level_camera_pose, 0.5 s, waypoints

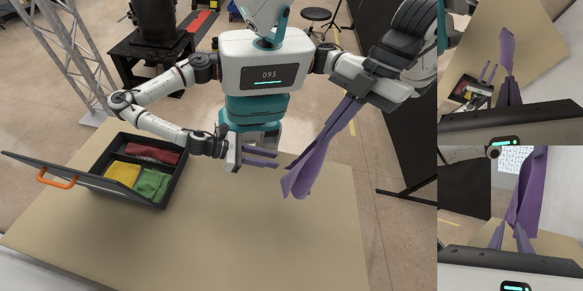R 170 544 355, 96 27 -7, -7 0 -100, 29. L 248 369 303, -29 94 -19, 56 1 -83, 2. Base. Camera 780, -2 79 61, 100 2 0
R542636339596527493493500400029 L562592326471594481556501417002 B500500500

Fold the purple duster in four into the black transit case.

R550637338596528493492500400026 L562592326471594481556501417000
